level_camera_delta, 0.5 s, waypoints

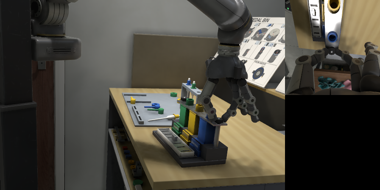R 246 258 858, 0 100 0, 96 0 29, 18, tips 0 -24 175, 30 105 172, 0 17 177, -30 100 175. Base. Camera 1234, 2 24 97, 100 -6 0

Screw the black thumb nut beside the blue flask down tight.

R499501499499525500482t500520492i500492504m500468484r500499499 B500500500
